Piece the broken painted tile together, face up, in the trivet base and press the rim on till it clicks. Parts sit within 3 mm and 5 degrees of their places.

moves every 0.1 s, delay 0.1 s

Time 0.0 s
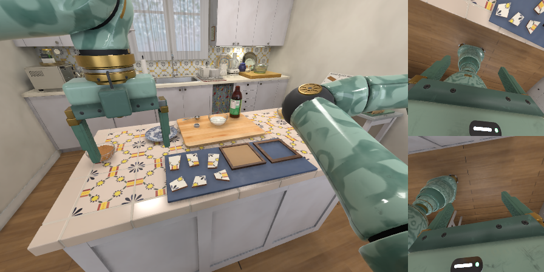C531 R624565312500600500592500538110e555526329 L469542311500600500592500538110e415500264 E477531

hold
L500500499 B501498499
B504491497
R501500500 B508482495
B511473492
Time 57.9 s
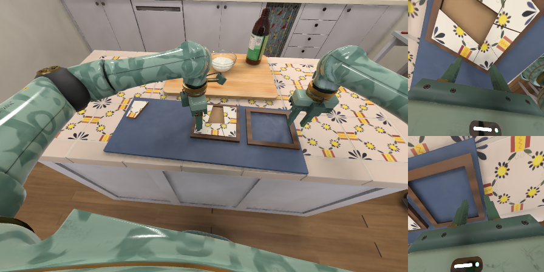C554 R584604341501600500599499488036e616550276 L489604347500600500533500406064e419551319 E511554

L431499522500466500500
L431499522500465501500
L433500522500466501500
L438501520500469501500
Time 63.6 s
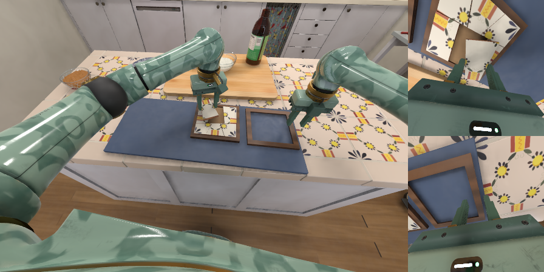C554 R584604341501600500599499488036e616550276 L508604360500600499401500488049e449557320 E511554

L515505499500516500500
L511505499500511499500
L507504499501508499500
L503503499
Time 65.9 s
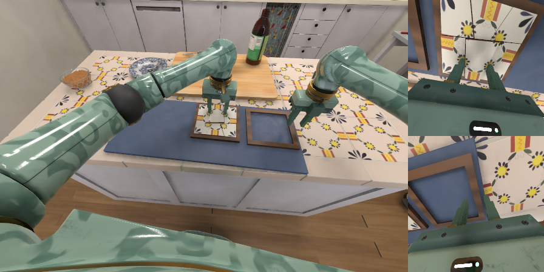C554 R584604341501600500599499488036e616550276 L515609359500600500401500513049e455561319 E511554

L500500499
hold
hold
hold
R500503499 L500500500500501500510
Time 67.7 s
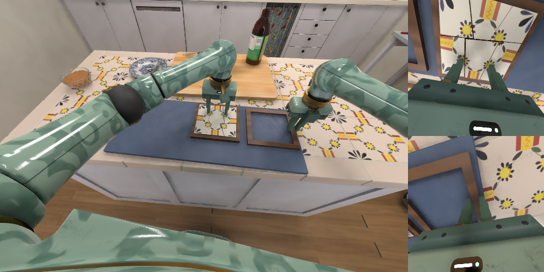C554 R584611341501600500599499488017e616554276 L515609359500600499401500514056e455561319 E511554

R499481500 L498473499500499500500
R498479499 L494470498500499500460
R491485500 L486480495499498500460
R482493502499500500500 L477491493499497500460e475502502
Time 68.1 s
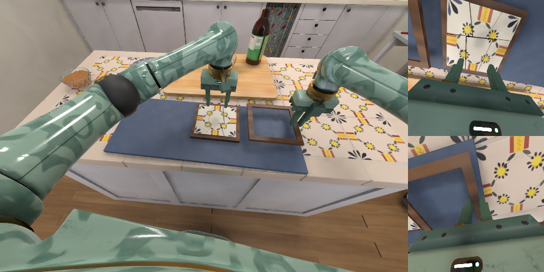C554 R583603341501600501599499488017e616550277 L512598358500600500401501512023e451555321 E511554

R467498505 L470498491499497500477
R454499507 L466500490500496501500
R444499507 L468500490500496501500
R438499507 L473500491499497500500
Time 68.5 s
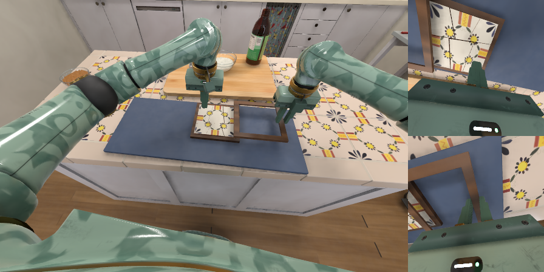C554 R565603344501600500599499488017e606549285 L499597355500600500400500507000e437556321 E511554

R438499508 L483500494499498500500
R441499508e458502522 L491500497
R452499506 L496500498
R464499504
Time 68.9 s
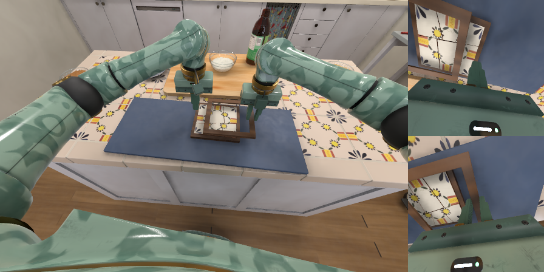C554 R541603347501600499599499488017e589549295 L494597353500600500400500505000e431557320 E511554

R478499503 L500500499
R489499501
R496500500
hold
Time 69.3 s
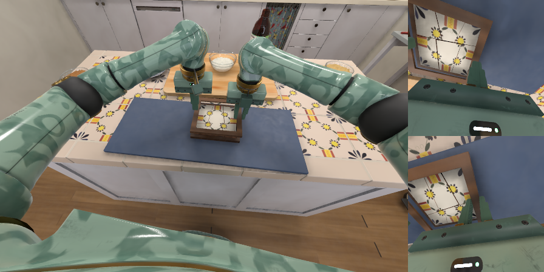C554 R534603348501600500599499488017e584549297 L494597353500600499400500505000e431557320 E511554

hold
hold
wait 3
R500501500 L500501500
R500503500 L500502500
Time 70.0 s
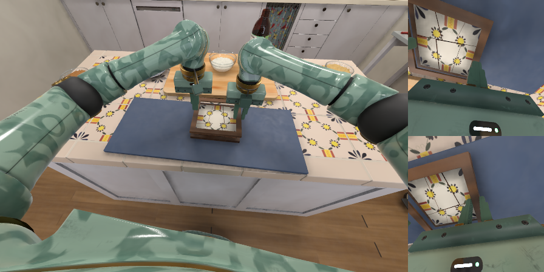C554 R534603348501600500599499488017e584549297 L494597353500600499400500505000e431557320 E511554

R500506500 L500505500
R500507500 L500508499
R500507500 L500511499
R500505499 L500512500500499500500
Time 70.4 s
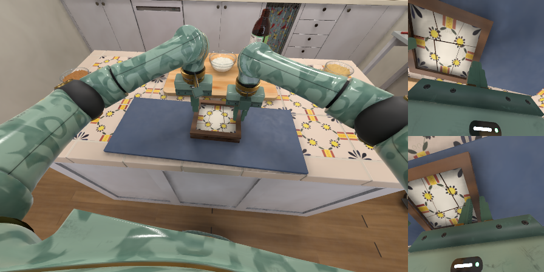C554 R534606348501600500599499488017e584550296 L494600353500600499400500505000e432558320 E511554

R500504499 L500513500
R500503499 L500512500
R500502500 L500509500
R500502499 L500507499
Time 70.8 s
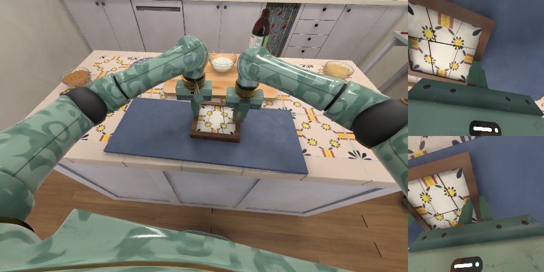C554 R534608348501600500599499488017e584552296 L494606353500600499400500504000e432562318 E511554

R500502499 L500505499
R500502499 L500504500
R500503500 L500504500
R500505500 L500504500
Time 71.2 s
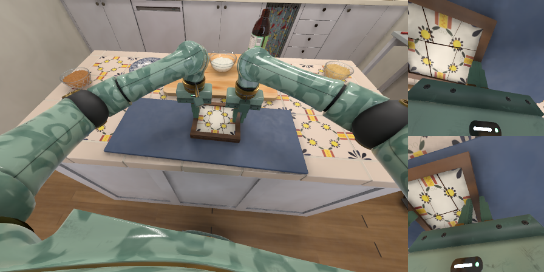C554 R534608349501600500599499488017e584552296 L494608354500600499400500504000e432564318 E511554

R500506499 L500505500
R500507499 L500507500
hold
hold
R500503499 L500504499
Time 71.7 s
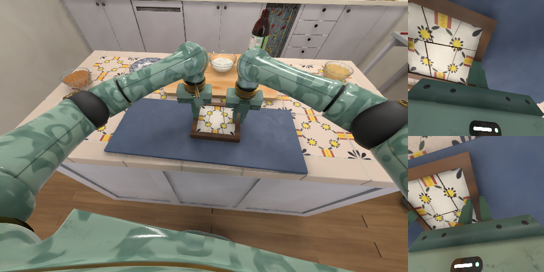C554 R534608349501600501599499488017e584552297 L494608354500600500400500504000e432564319 E511554

R500500499 L500503499
R500499499 L500502499
R500497499 L500501499
hold
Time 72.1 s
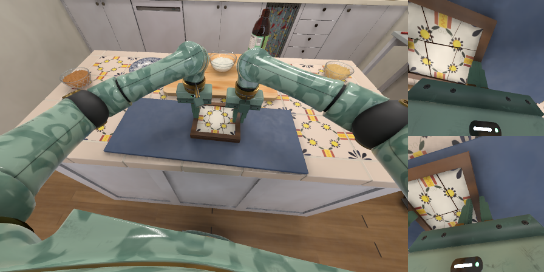C554 R534608348501600500599499488017e584552296 L494608353500600499400500504000e432564318 E511554

hold
hold
R500499499500500500511
hold
hold
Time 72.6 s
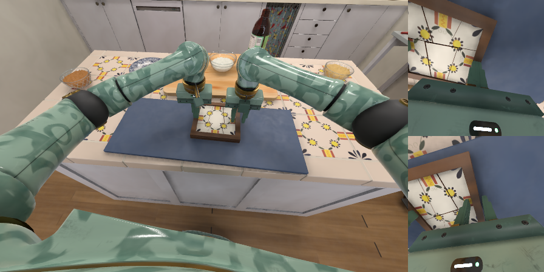C554 R534608348501600500599499488028e584552296 L494608353500600499400500504000e432564318 E511554

R500499500 L500500499
R500495500 L500496499
R500488499500500500540 L500489499500500500540
R504479497500500500540 L496479499500500500540
R508472495500499500512 L491472499500500500540
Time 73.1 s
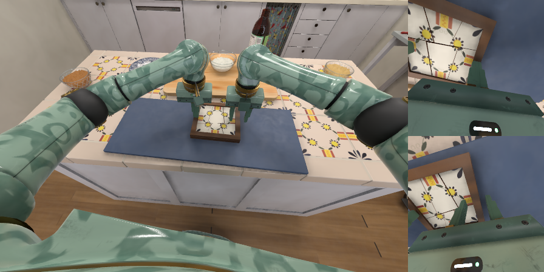C554 R534604348501600500599499488068e585549296 L494605353500600499400500504024e431561319 E511554

R514469492 L483469498500500500531
R520468490 L477468497
R523470489 L475469497
R522473489 L477473497
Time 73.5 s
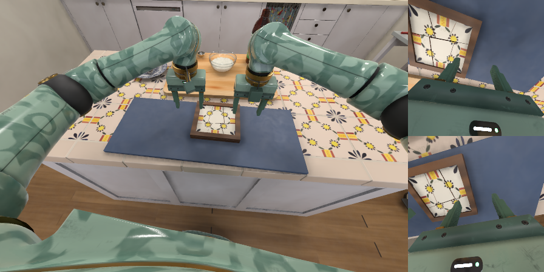C554 R541591345501600501599499488070e594541294 L486592353500600500400500504070e423551320 E511554

R516481492 L483481498
R508489495 L490489499
R504496498 L496495500
hold
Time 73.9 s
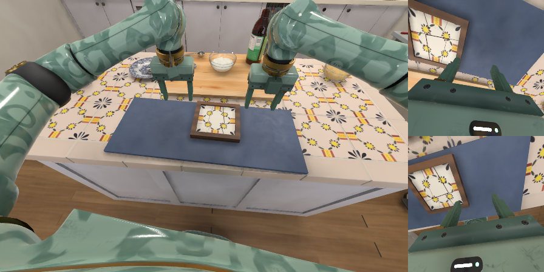C554 R547584342501600501599499488070e598537292 L480585352500600500400500504070e418547319 E511554

R500499499 L500500499
hold
hold
hold
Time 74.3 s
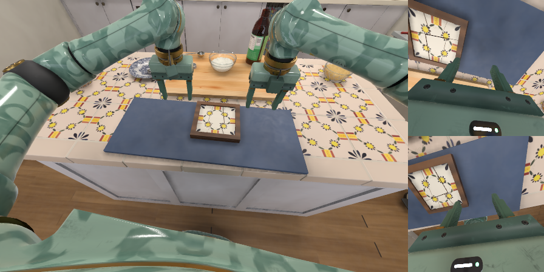C554 R547584342501600500599499488070e598537292 L480585352500600499400500504070e418547319 E511554

hold
hold
hold
hold
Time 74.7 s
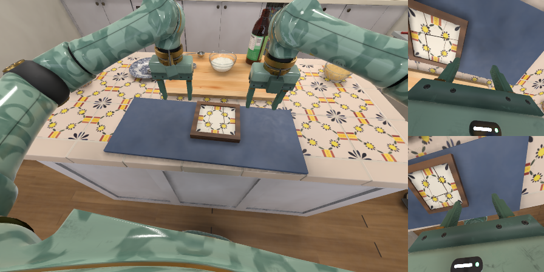C554 R547584342501600500599499488070e598537292 L480585352500600499400500504070e418547319 E511554

hold
hold
hold
hold
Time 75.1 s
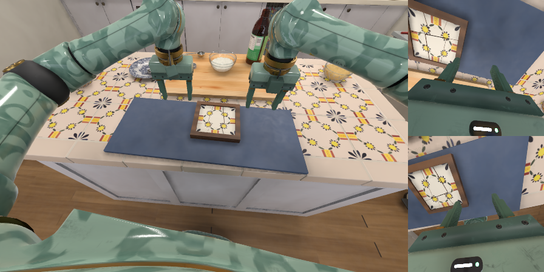C554 R547584342501600500599499488070e598537292 L480585352500600499400500504070e418547319 E511554

done
